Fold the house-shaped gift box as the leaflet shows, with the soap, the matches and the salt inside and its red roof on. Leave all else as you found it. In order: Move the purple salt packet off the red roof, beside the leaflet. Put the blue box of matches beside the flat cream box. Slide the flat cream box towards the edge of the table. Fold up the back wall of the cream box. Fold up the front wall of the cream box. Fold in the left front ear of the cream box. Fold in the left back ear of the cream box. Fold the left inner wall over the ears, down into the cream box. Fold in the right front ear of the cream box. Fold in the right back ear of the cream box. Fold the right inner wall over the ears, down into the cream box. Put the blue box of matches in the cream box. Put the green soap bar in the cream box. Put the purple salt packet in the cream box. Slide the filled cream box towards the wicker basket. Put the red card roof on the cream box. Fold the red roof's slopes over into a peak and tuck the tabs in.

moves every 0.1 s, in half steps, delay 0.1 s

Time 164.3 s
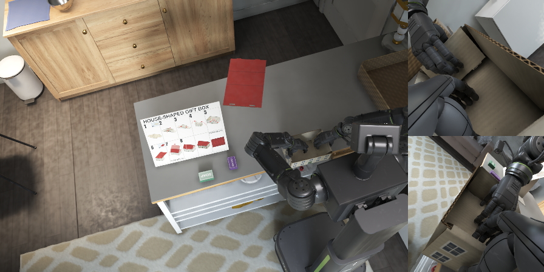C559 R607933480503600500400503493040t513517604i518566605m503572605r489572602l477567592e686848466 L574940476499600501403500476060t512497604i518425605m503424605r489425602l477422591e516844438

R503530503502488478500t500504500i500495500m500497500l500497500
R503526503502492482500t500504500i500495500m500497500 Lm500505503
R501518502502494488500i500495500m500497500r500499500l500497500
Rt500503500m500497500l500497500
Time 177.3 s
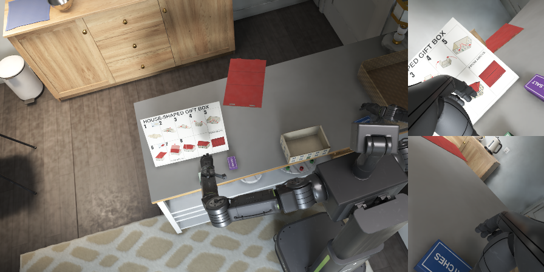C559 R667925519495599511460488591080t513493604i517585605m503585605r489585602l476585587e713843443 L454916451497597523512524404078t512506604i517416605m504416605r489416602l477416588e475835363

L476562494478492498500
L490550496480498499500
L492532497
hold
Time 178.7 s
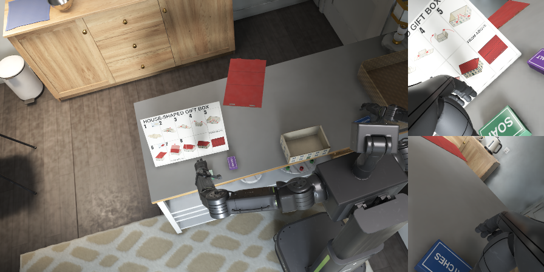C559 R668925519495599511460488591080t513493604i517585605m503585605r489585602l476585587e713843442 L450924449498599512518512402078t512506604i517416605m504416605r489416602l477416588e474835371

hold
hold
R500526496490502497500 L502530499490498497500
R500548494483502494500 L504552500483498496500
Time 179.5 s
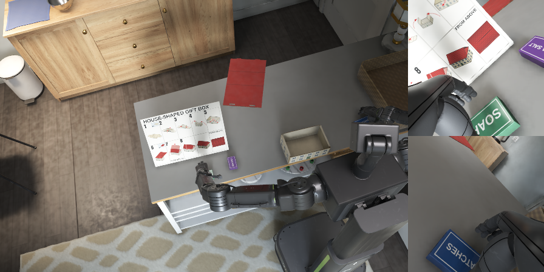C559 R667935518499600501461499592080t513493604i517585605m503585605r489585602l476585587e709847446 L450935449500600501519501402078t512506604i517416605m504416605r489416602l477416588e475839380

R500540496 L499542498
hold
hold
hold
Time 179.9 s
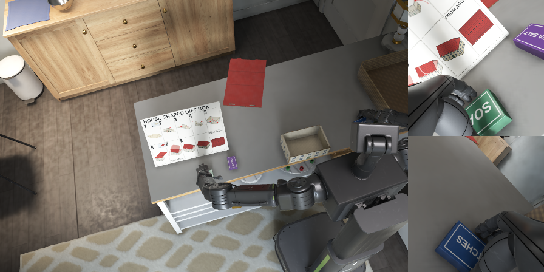C559 R668940517500600500461500592080t513493604i517585605m503585605r489585602l476585587e707850447 L450940449500600500519500402078t512506604i517416605m504416605r489416602l477416588e477843382

L499504498
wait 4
L499502498
hold
hold
hold
Rt500505500i500497500m500495500r500496500l500497502 Lt500494500i500506500m500505500r500505500l500504502
Ri500497500
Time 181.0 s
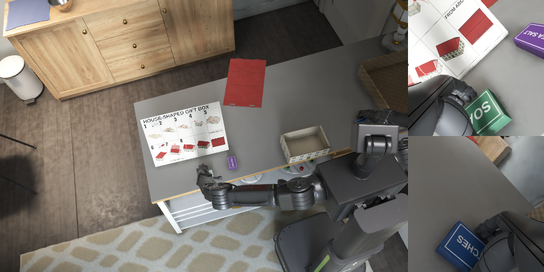C559 R667940517500600500462500592077t513495605i517584606m503584605r489585602l476584588e707850447 L451939449500600500519500402075t512504604i517417605m504417605r489417602l477416588e477843382

Rt500504500i500498500m500495500r500496500 Lt500494500i500505500m500505500r500506500l500504502
Rt500504500i501502499m500495500r500496500l500498501 Lt500494500i500505500m500505500r500505500l500504502
Rt500505500i501503498m500495500r500496500l501498501 Lt500494500i500505500m500505500r500506500l500504502
Ri500505498m500495500r500496500l501497501 Lt500494500i500505500m500505500r500506500l500504502
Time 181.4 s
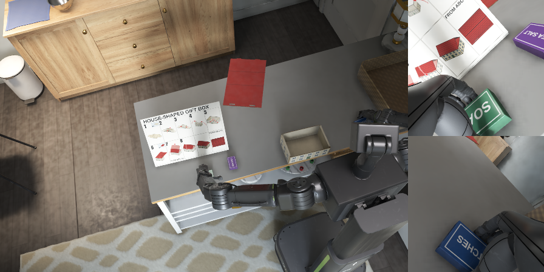C559 R668940517500600500462500592066t513500605i517579607m503578605r489580602l476581589e707850447 L451939449500600500519500402061t512497604i517424605m504423605r489423602l477421590e477843382

Rt500504500i500508498m500495500r500496500l500496502 Lt500494500i500505500m500505500r500505500l500505501
Rt500504500m500495500r500496500l500497501 Lt500495500i500505500m500505500r500505500l500505500
Rt500504500m500495500r500496500l500494501 Lt500495500i500505500m500505500r500505500l500505500
Rt500504500m500495500r500495500l500493501 Lt500495500i500505500m500505500r500505500l500505500
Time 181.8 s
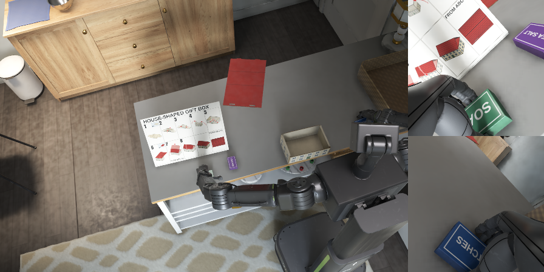C559 R668940517500600500462500592061t513505605i518586605m504572605r489575602l477577591e707850447 L450939449500600500519500402049t512491604i517430605m504429605r489430602l477428592e477843382

Rt500504500m500495500r500495500l500494500 Lt500501500i500499500m500505500r501500500l500505500
Rt499500500m500499500r500495500l500494500 Lt500498500i500501500m499500500r501500500
Rt500504500i500498501r500502500l500504500 Lt500492500i500503500r500501500
Rt500509499i500496501m500498499 Lt501487499i500506500m500501500
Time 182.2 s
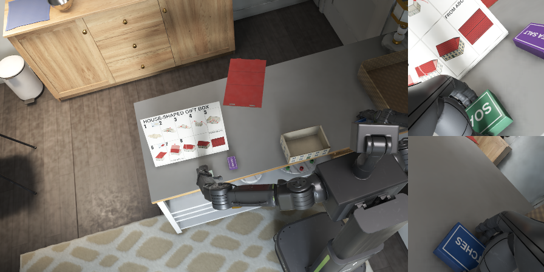C559 R668940517500600500462500592059t513506605i518587605m503569605r490569602l477568592e707850447 L451939449500600500519500402048t513492604i517431605m503431605r490431602l477434592e477843382

Rt501512499i500494501m500497499 Lt501486499i500506500m501503500
Ri500496501m500495499 Li500507499m501504499r500502500l500501500
R500492500t500509499i500496501m500491499r500498500l500498500 L500492500t500488498i500508499
R499474498t499508499i500497500 L503472501m500504499
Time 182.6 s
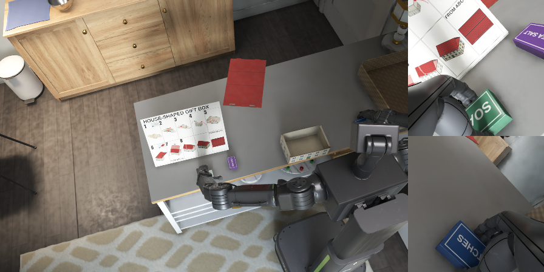C559 R668940517500600500462500592052t514511604i518581606m503571605r489572602l477574592e707850447 L451939449500600500519500402046t513489605i517431605m504431605r489431602l477434592e477843382

R487458494500494500500i500497500l500498500 L514448503503508501500l500501500
R469446487501484502500t499509499 L534428510506522500500
R445440475502470506500m501491499r500499500l500499500 L562414516507534497500e483436464
R418432466505458507500 L586410526511546496500e487442462
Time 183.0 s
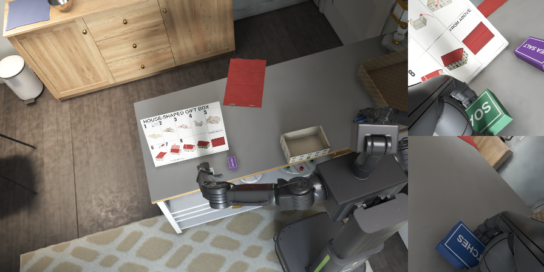C559 R665934517500600500458500591050t514511604i517577607m503570605r489571602l477572592e709847447 L453932450500600501514501401046t513490604i517432605m504431605r489432602l477435592e475837380

R397432457506448509500 L608416533513554495500t499487499
R380438453506444509500e500464517 L623430539515560494500
R372448449504442509500e492476523 L635446543515566494500
R365460446504444509500t498510499i500499500m500490498r500498500e482486531 L643458547515566494500
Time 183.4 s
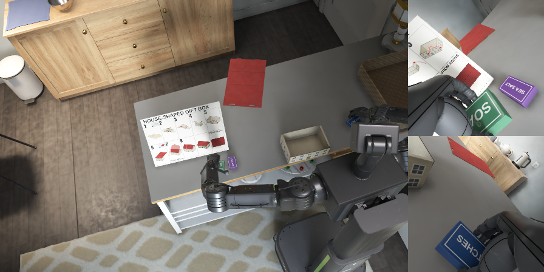C559 R650924511496600502436496577050t514511604i517577607m503570606r489571602l477571592e710842447 L469919456503600507487508401046t513490604i517432605m504431605r489432602l477435592e473830376

R362472445504444509500e473502534 L646468548515566494500
R359480444504444509500 L648472549515566494500
R359484444504446509500 L648474549515566494500
R359486444504446509500 L650476548515566494500
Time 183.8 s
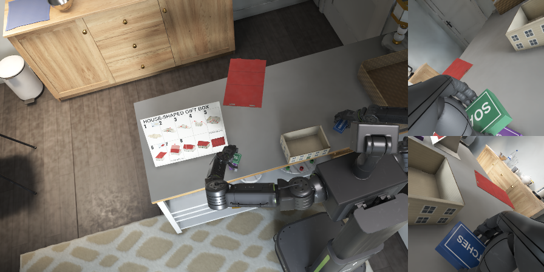C559 R627919502490599502415491552050t513511604i517576607m503570606r489570602l477571592e705843454 L493913464510599513452516414046t512490604i517432605m504431605r489432602l477435592e474832380

R359486444504446511500 L641478545514560492500
R359486444504446511500 L625482539512552493500
R359486444504446509500 L593486530510540494500
R359484444506448509500e418518554 L559490518
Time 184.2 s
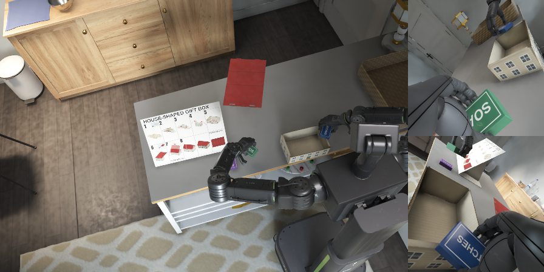C559 R605917494485599501405485527050t513511604i517576607m503570606r489570603l477571592e696847461 L513910471517597515430523432046t512490604i517432605m504431605r489432602l477435592e476835389

R360484446506448509500
R360484446506448509500
R370486448504450509500
R385488455504456509500
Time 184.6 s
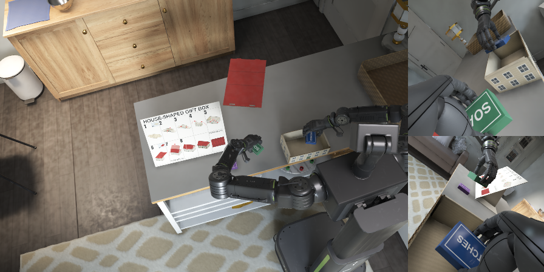C559 R584914486481598498402481500050t513511604i517576607m503570606r489570603l477571592e682851468 L517909472519597516427524437046t512490604i517432605m504431605r489432602l477435592e477835391

R415492465503466507500
R448494478
R476498488
hold
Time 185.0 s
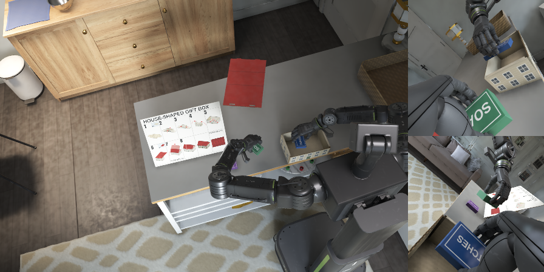C559 R573913481479598496403478485050t513511604i517576607m503570606r489570603l477571592e673854470 L517909472519597516427525437046t512490604i517432605m504431605r489432602l477435592e477835391

hold
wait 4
R504500499 L504500499
hold
hold
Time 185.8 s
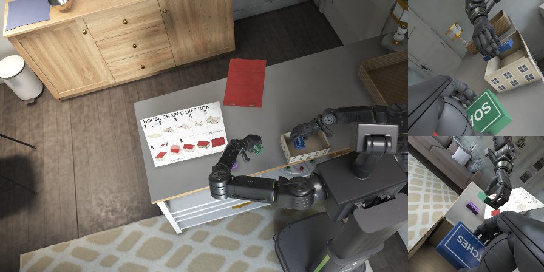C559 R573913481478598496404478485050t513511604i517576607m503570606r489570603l477571592e673854470 L517909472519597516427525437046t512490604i517432605m504431605r489432602l477435592e477835391

Rt497510499m501490498
hold
hold
R506526498502498488500
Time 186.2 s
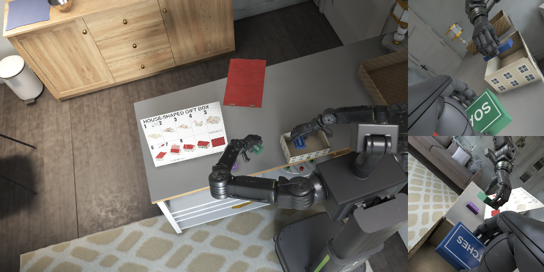C559 R573913481478598497404478485050t512510604i517576607m503570605r489570602l477571592e673854470 L517909472519597516427525437046t512490604i517432605m504431605r489432602l477435592e477835391

R507552495505498479500e471492514
R505580496506498465500t500511499m501491498e451496517 Lt499487499r501502500
R500596496506498461500e435506515 L500502500
R499606498505500470500e438518505
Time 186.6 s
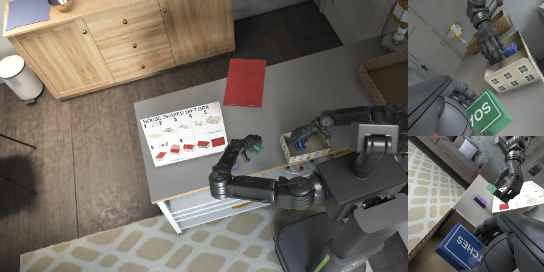C559 R574920481489599498402489484050t512510604i517576607m504570605r489570602l477571592e670854471 L517909472519597516427525437046t512490605i517432605m504431605r490432602l477435592e477835391

R499604498503500481500
R502590499 L502500499
R504570499
R502544499
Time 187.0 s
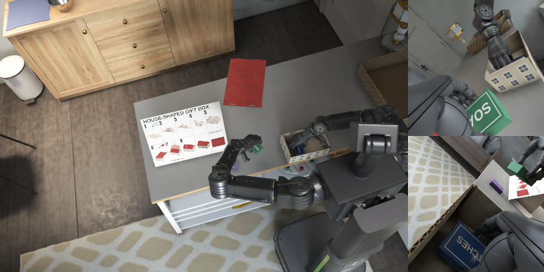C559 R574935481500600499401500484050t512510604i517576607m504569605r489570602l477571592e661858471 L517909472519597516427525437046t512490605i517432605m504431605r490431602l477435592e477835391

R502524499
hold
hold
hold
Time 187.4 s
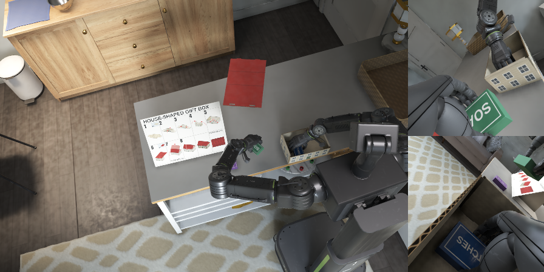C559 R574939481500600500401500484050t512510604i517576607m504569605r489570602l477571592e659861469 L517909472519597516427525437046t512490605i517432605m504431605r490431602l477435592e477835391

Rt500509499m500493499
R502500499t500503500m500498500r500499500
Rt500499500m500501500r500501500
R502496499t500499500i500502500m500501500r500502500l500502500 Lt501487499
R502480499t500498500i500503500m500502500r500503500l500503500
R502458499501500502500t500498500i500503500m500502500r500503500l500503500
R503420501499500509500t500497500i500502500m500503500r500503500l500502500
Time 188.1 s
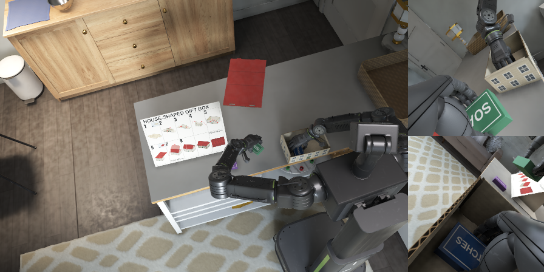C559 R574937481500600500401500484056t512507604i518580607m504572605r489573603l477574592e660860470 L517909472519597516427525437046t512490605i517432605m504431605r490432602l477435592e477835391

R504390500497500519500t500495500m500505500r500504500l500504499
R511382500495500530500t500495500i500501499e574454507
R522390502494500535500 L506502500501502502500
R546418508495502530500i500500499 L534502504501506502500
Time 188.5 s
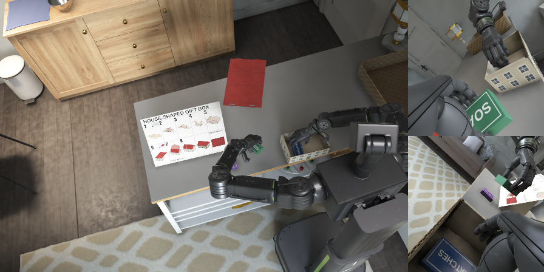C559 R575923481491600499402491484063t512503604i518580606m503577605r489577603l476578591e666855471 L517909472519597516427525437046t512490605i517432605m504431605r490432602l477435592e477835391

R571442515497504520500i500499499 L568504510501512502500
R601466522497506510500i500497500 L607504516498520501500
R627480527500508504500i500497500 L635506520498524501500
R644486531499510503500 L651506522499528503500
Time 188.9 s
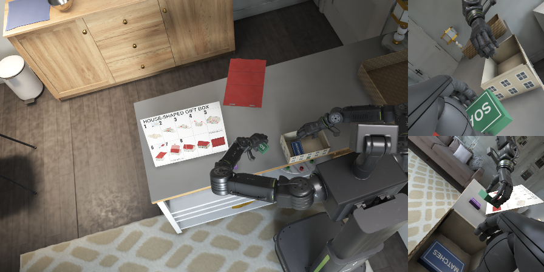C559 R584913483480598497403480486063t512502604i518579605m503577605r489577603l476578591e680852468 L527910474519597515423524442046t512490605i517432605m504431605r490432602l477435592e478836395

R653488532500510500500e605460445 L657506522501528502500
R654488531500510500500e599456441 L659506521501528502500
R654488531500510500500e590454441 L657506522500528500500
R653486532500510500500e582456440 L657506522500530500500
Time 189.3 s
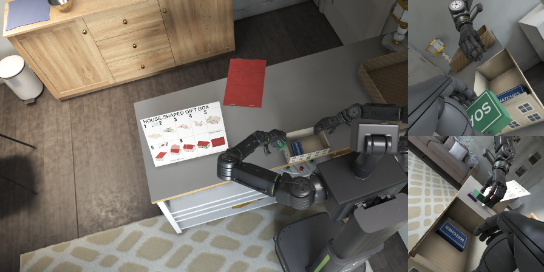C559 R610911489479598499403479492063t512502604i518577605m503577605r489577603l476578591e699846458 L553911478520597511414523455046t512490605i517432605m504431605r490432602l477435592e487836414

R651488533500508500500e572456442 L658506524500530500500
R637490530500508500500 L660506523501530502500
R615492523 L657506522501528502500
R577494515500504500500 L640506518501524502500
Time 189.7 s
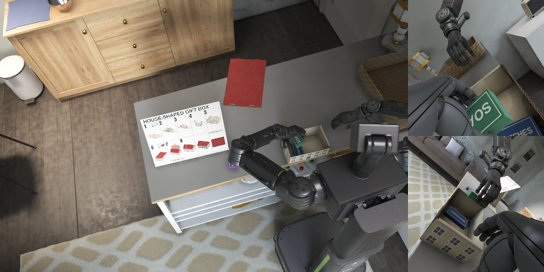C559 R629909494479598499402479496063t512502604i518577605m503577605r489577603l476578591e707842452 L574912482521597507408522467046t512490605i517432605m504431605r490432602l477435592e497837426

L617506514500520500500
L578504508500514500500
hold
hold
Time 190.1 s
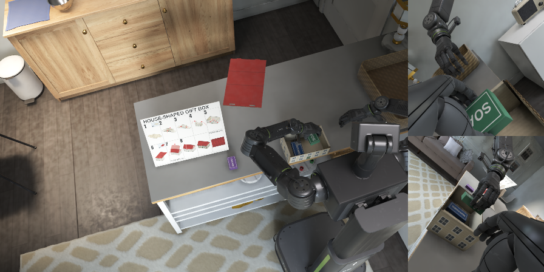C559 R636908495479598500402479497063t512502604i518577605m503577605r489577603l476578591e711839448 L592913484521598505405521477046t512490605i517432605m504431605r490432602l477435592e512838437

hold
hold
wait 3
R497500497 L497500499
L496500500
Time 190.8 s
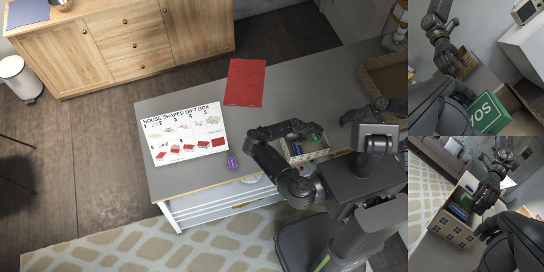C559 R636908495479598500402479497063t512502604i518577605m503577605r489577603l476578591e711839448 L592913484521598505405522478046t512490605i517432605m504431605r490432602l477435592e512838437

hold
hold
hold
L497526499499500509500
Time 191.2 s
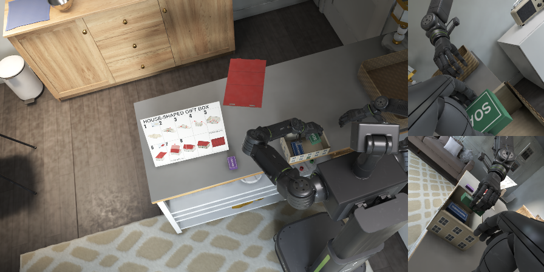C559 R636908495479598500402479497063t512502604i518577605m503577605r489577603l476578591e711839448 L592912484521598505405522478046t512490605i517432605m504431605r490432602l477435592e512839437

L497552499495500521500
L499580498494500533500
R499502498 L502596499491500538500
L502604499495500530500
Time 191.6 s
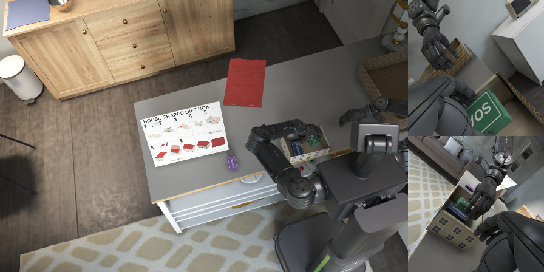C559 R636908495479598500402479497063t512502604i518577605m503577605r489577603l476578591e711839448 L592922484509600501403509477046t512490605i517432605m504431605r490432602l477435592e520838441

L500604500
L499588498499500509500
L497568499
L499542498
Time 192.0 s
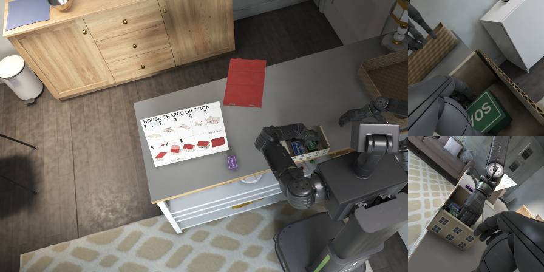C559 R636908495479598500402479497063t512502604i518577605m503577605r489577603l476578591e711839448 L592935484501600500403501477046t512490605i517432605m504431605r490432602l477435592e527844442

L499524498
hold
hold
hold
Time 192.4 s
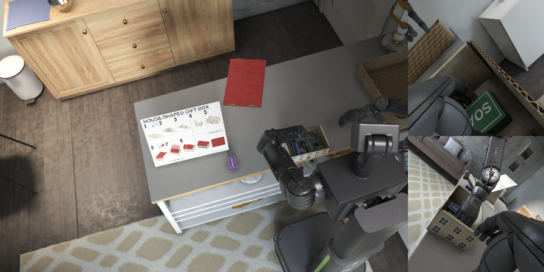C559 R636908495479598500402479497063t512502604i518577605m503577605r489577603l476578591e711839448 L592939484500600500403500477046t512490605i517432605m504431605r490432602l477435592e529848441

L499502498t501490499i499505500m500502500
L499500498t500497500i500502500m500501500r500501500
Lt500501500i500499500m500499500r500499500l500499500
L499496498t500501500m500499500r500498500l500498500
L499480498t500502500i500498500m500498500r500498500l500497500
L499458498t500502500i500498500m500497500r500497500l500497500
L497420499503500490500t500505500i500495500m500494500r500494500l500493500
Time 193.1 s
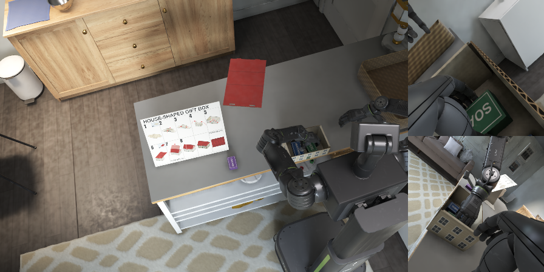C559 R636908495479598500402479497063t512502604i518577605m503577605r489577603l476578591e711839448 L592938484500600500403500477050t512492605i517430605m503430605r490430602l477433592e529848442

L495390498503500481500t500510500i500490500m500490500r500489500l500486497
L488382496507500469500t500514499i500487500m500486500r500486500l500484495
L479392495508498465500t500516497i500484497m500483498r500484498l500488495
L456422492508486471500t500513496i500487496m500487497r500487497l500490494
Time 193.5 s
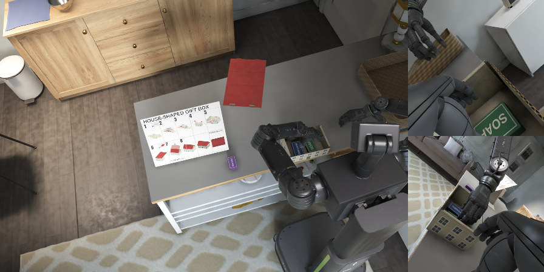C559 R636908495479598500402479497063t512502604i518577605m503577605r489577603l476578591e711839448 L591922484509600502403509477076t512505605i517417605m503416606r490416603l477416588e517838440

L428450487507472480500l500493495
L398474482504456490500
L373490477502446495500
L356498473503440497500
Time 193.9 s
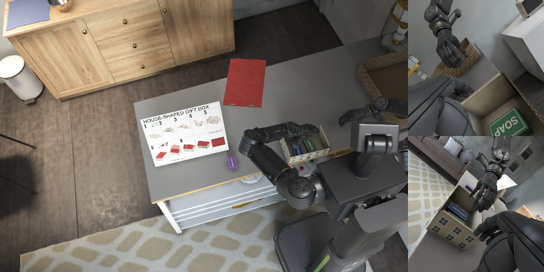C559 R636908495479598500402479497063t512502604i518577605m503577605r489577603l476578591e711839448 L583914483519598507408520467081t512515601i517406602m503406603r490406600l477409583e507835435

L347502472501438497500
L344504471501436497500
L344504471502436499500e431450428
L344504471502436499500
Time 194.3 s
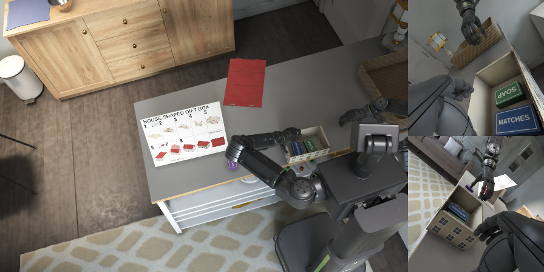C559 R636908495479598500402479497063t512502604i518577605m503577605r489577603l476578591e711839448 L558914479517597515426522437081t512515601i517406602m503406603r490406600l477408582e491827421

L344504471502436499500e433472408
L344504471502436499500e435492395
L344506471502436499500e441508388
L344506471502436499500e448510385
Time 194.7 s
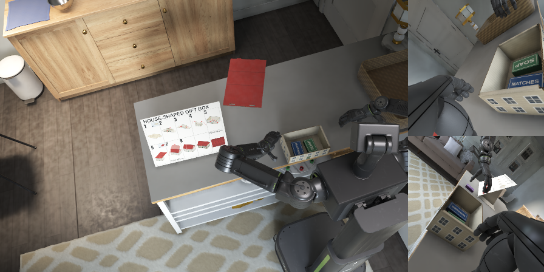C559 R636908495479598500402479497063t512502604i518577605m503577605r489577603l476578591e711839448 L538914476512597520447523418081t512515601i517406602m503406603r490406600l477408582e483825411

L343506472502436499500e457514386
L345504473502436499500e465518385
L344506471502438499500
L347508472503436501500
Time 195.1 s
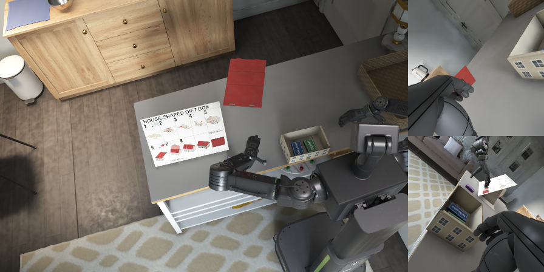C559 R636908495479598500402479497063t512502604i518577605m503577605r489577603l476578591e711839448 L515914472506597524477525406081t512515601i517406602m503406603r490406600l477408582e476829394

L354512474503438501500
L380520479496450500500
L412534485489464500500
L448552493480480499500
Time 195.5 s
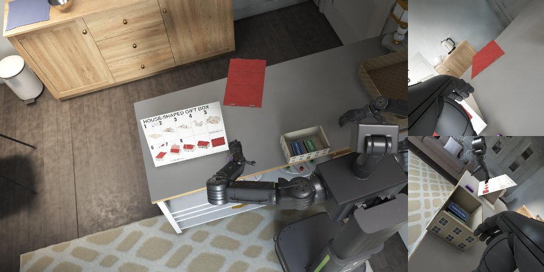C559 R636908495479598500402479497063t512502604i518577605m503577605r489577603l476578591e711839448 L492915468498597525508525403081t512515601i517406602m503406603r490406600l477408582e474831382

L475562497478490498500e507504540
L490550502480496497500e507506534
L498532501e504500522
hold
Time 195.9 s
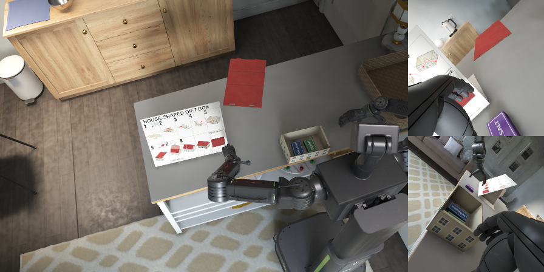C559 R636908495479598500402479497063t512502604i518577605m503577605r489577603l476578591e711839448 L486923467498599515516515402081t512515601i517406602m503406603r490406600l477408582e475832386

hold
hold
L501504497
L499508498
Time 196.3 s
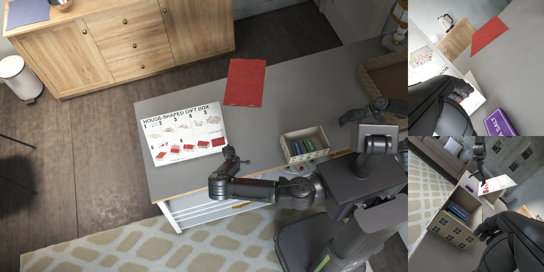C559 R636908495479598500402479497063t512502604i518577605m503577605r489577603l476578591e711839448 L486925467498599512517512402081t512515601i517406602m503406603r490406600l477408582e475833388

L501528497491500499500
L502548499484500498500e510506535
L503564501480500497500
L501570502481500497500
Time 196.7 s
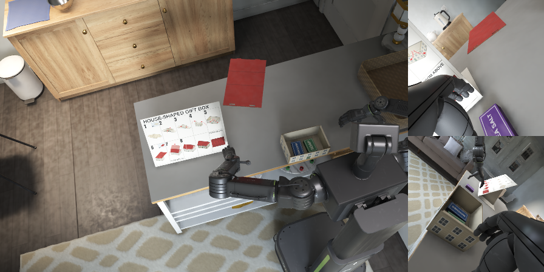C559 R636908495479598500402479497063t512502604i518577605m503577605r489577603l476578591e711839448 L486930467499600506517506402081t512515601i517406602m503406603r490406600l477408582e477835392

L500566500
L502556499493500498500
L501540497
hold
